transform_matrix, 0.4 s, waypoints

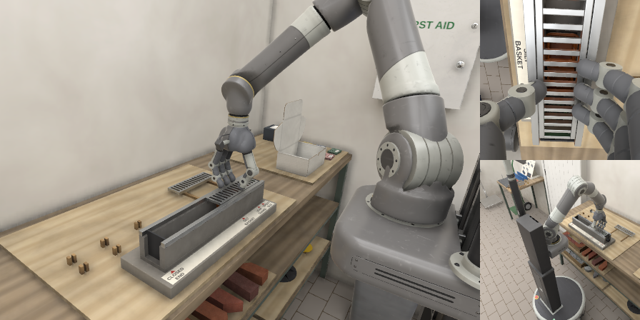R 514 -82 152, 0 0 -100, 100 -5 0, 31, tips 0 -28 175, 30 27 178, 0 27 178, -30 27 178. Base. Camera 76 672 542, 46 -82 -35, -86 -51 7
matrix: 0.053 0.999 0.001 0.514 0.999 -0.053 0.002 -0.082 0.002 0.001 -1.000 0.152; gripper: 0.031; thumb: 0.000 -0.028 0.175; index: 0.030 0.027 0.178; middle: 0.000 0.027 0.178; ring: -0.030 0.027 0.178
base: 0.000 0.000 0.000

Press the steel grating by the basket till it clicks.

matrix: 0.053 0.999 0.001 0.514 0.999 -0.053 0.002 -0.082 0.002 0.001 -1.000 0.137; gripper: 0.013; thumb: 0.000 -0.026 0.175; index: 0.030 0.024 0.178; middle: 0.000 0.024 0.178; ring: -0.030 0.025 0.178
base: 0.000 0.000 0.001
